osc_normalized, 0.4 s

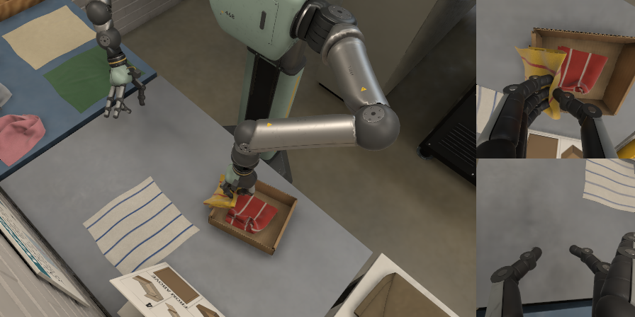R 414 -231 108, 21 54 -82, 96 3 26, 45, tips 0 -32 145, 23 101 130, 0 30 146, -23 103 129. L 443 252 125, 0 0 -100, -21 98 0, 0, tips 0 4 143, 23 -13 146, 0 -13 148, -23 -13 146. Base. Camera 903 499 1202, -44 -26 -86, -62 78 8

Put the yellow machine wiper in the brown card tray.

[0.000, 0.000, 0.000, 0.000, 0.000, 0.000, 0.29, 0.000, 0.000, 0.000, 0.000, 0.000, 0.000, 0.000, 0.000, 0.000, 0.000, 0.000, 0.000, -0.022, 0.104, -0.097, 0.011, 0.000, 0.000, 1.00, 0.000, 0.000, 0.000, 0.000, 0.000, 0.000, 0.000, 0.000, 0.000, 0.000, 0.000, 0.000, 0.000, 0.000, 0.000]
